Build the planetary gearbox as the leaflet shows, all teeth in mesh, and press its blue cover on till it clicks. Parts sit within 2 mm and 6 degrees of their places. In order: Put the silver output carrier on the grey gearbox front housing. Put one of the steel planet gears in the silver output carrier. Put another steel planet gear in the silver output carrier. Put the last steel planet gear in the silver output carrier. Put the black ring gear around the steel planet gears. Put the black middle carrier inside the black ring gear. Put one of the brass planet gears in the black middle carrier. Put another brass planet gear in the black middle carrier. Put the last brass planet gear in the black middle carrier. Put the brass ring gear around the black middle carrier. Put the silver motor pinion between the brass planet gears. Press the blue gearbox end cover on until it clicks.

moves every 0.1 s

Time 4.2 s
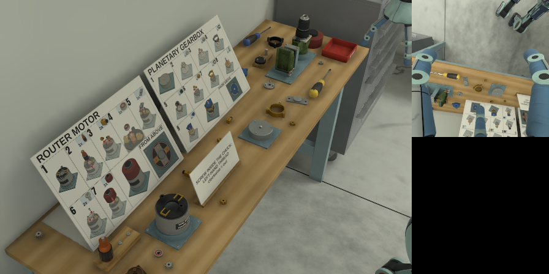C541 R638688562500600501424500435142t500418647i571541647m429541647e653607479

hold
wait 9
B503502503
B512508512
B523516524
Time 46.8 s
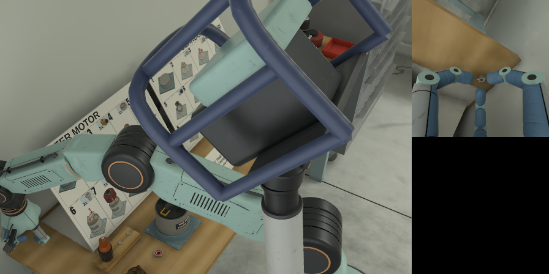C541 R388761451500598517415491552023t500480633i517510633m483510633e466667422

R499516519500496500500
R499520522500495499500
R499518516
R500515508500498500500
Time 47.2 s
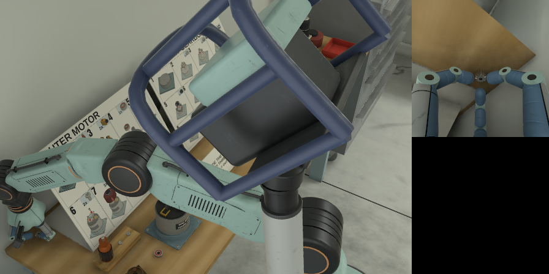C541 R387768459500599517412492547023t500480633i517510633m483510633e465674427

R500508502
hold
hold
R500501500
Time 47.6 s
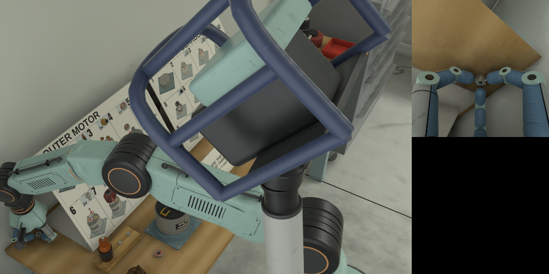C541 R387770459500599517412492546023t500480633i517510633m483510633e464675427

hold
R500501500
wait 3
Rt500505500i496498500m504498500
hold
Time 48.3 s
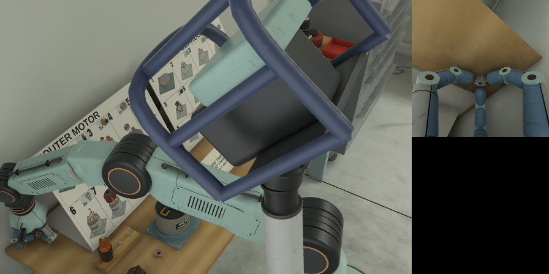C541 R387771459500599517412492546022t500481633i517509633m483510633e464675427

Rt500505500i496498500m504498500
Rt500505500i495497500m504497500
Rt500500499i499499499m501499499
Rt500501498i496498497m504498497
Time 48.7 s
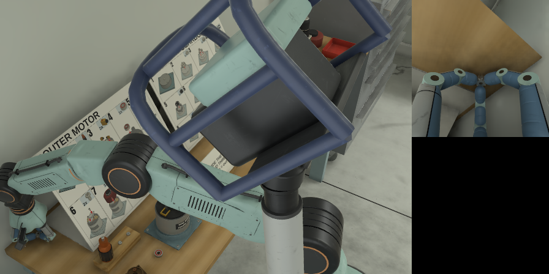C541 R387770459499599517412491546015t500486634i513508634m486508634e464675427

Rt500502497i495497496m505497496
hold
R500497499t500503498i495497496m506498496
R500491497i494496496m507497496
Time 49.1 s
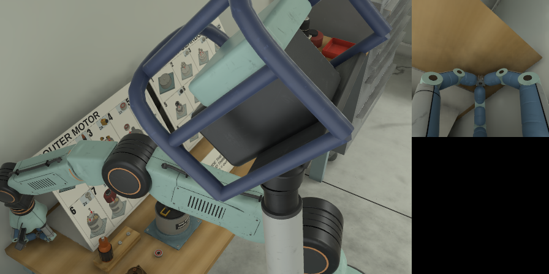C541 R387770459500599517412492546014t500485632i513508633m486507633e464675427

R500483491t500504497i494496495m507497495
R501476481m508497495
R507472472i493496495
R516470466
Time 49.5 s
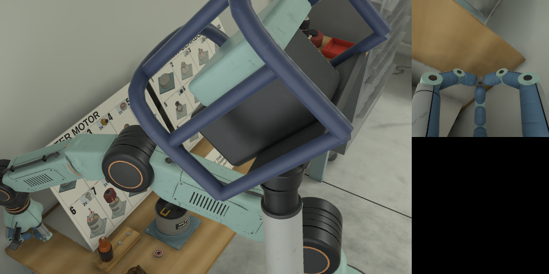C541 R388761452499598517412491546014t500485632i513508632m486507632e466665423

R523470463
R528471463
R531471464
R533471465
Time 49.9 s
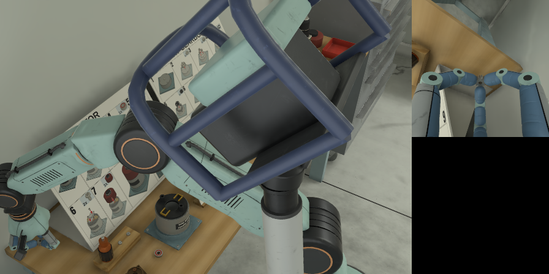C541 R400748436499598518412491546014t500485632i513508632m486507632e476645415

R537473474
R544474486500501499500
R548478501500503499500
R548484516499504499500
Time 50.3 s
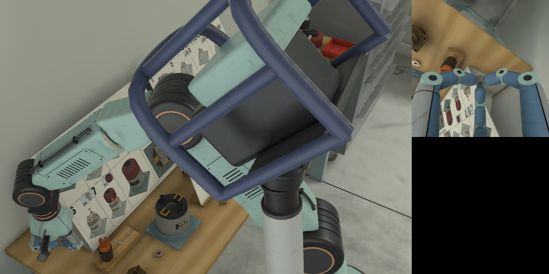C541 R418737429499598518412490547014t500485632i513508632m486507632e491628412

R545490528499505499500
R542494535500506499500
R540497538500506499500
R539498540500505499500
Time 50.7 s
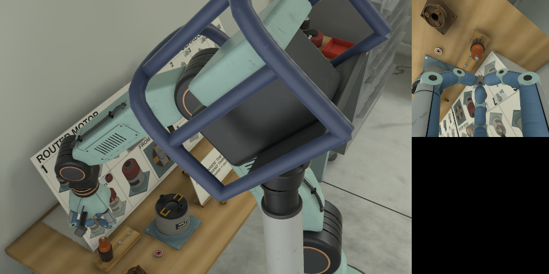C541 R438734443500599517417491554014t500485632i513508632m486507632e503619416

R539499541500505499500
R538499541500506499500
R538498540500506499500
R538498540501505499500
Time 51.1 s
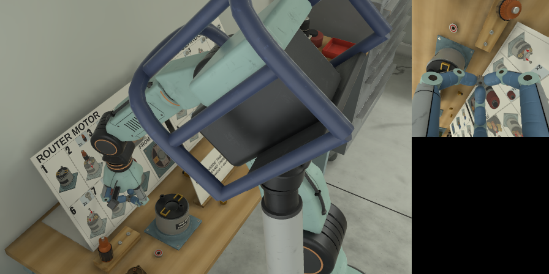C541 R454734461502599516421492561014t500485632i513508632m486507632e512616421

R539499541501505499500
R538499539500505500500
R537499540500506500500
R538499540501506499500
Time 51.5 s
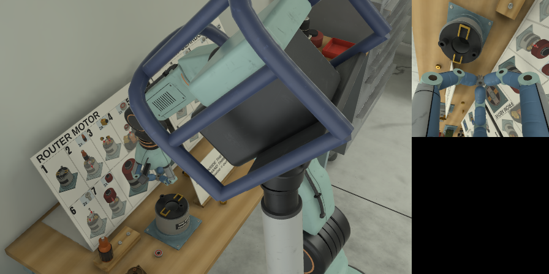C541 R472733478503599516426492567014t500485632i513508632m486507632e518614425

R538499540501505499500
R539499540501505499500
R538499540500505499500
R538498541500505500500t500504498
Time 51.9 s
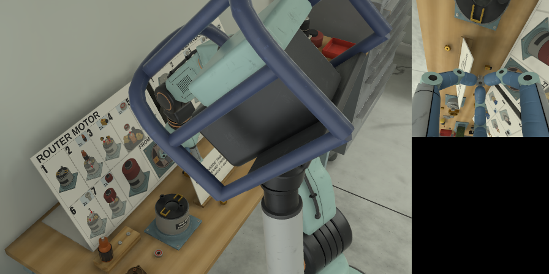C541 R489733496505599516432492573014t500485632i513508632m486507632e522615431

R539499541501506500500
R537499540501506499500
R537499539501505499500
R538499540501505499500
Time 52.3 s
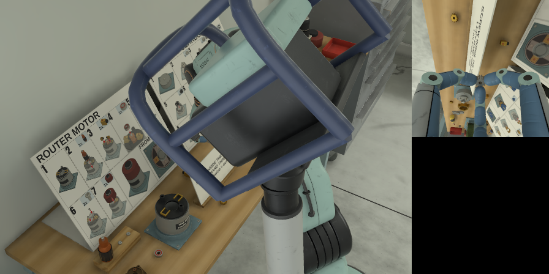C541 R506732514507599515438492578014t500485632i513508632m486507632e525618440

R538499540500505500500
R538499540500505500500
R538502540501506499500
R537506541501506499500
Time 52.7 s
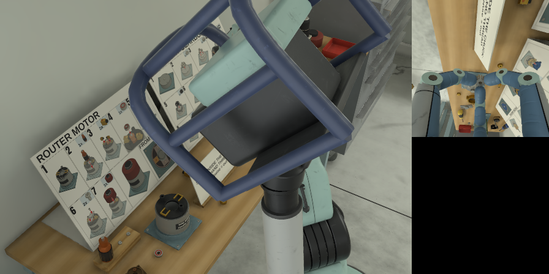C541 R523732531508599515445492583014t500485632i513508632m486507632e530623451

R533511540501505500500
R529516539501504500500
R524522536500505499500
R519527533500505499500
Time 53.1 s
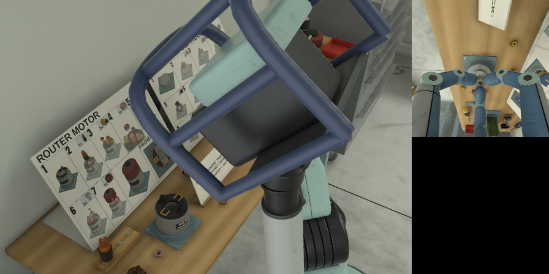C541 R535737546509599514450492586014t500485632i513508632m486507632e535634465

R514531530501504500500
R511533527501504500500
R508530522501504500500
R505524516
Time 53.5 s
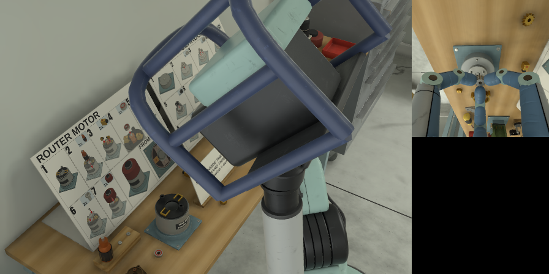C541 R541751559510599513456493590014t500485632i513508632m486507632e537648477

R502514509501501500500
hold
Rt500503498i494495495m509497494
hold
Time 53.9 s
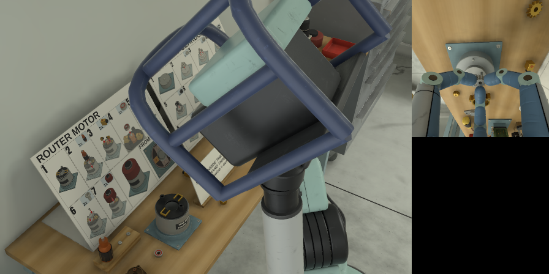C541 R542756563510599513458492590014t500485632i513508632m486507632e538651479

hold
R501504504494499502500
R502508506489499504500
R502509505492499504500
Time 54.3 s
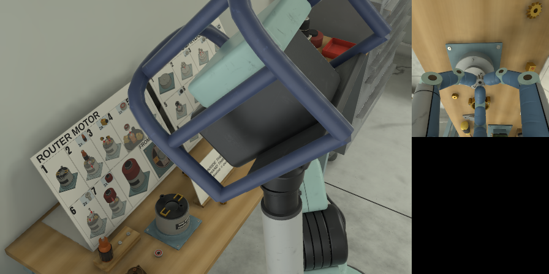C541 R542758564507600505457498590014t500484633i514507632m487507632e539657483

R501506502
R500504500
R500504500
hold
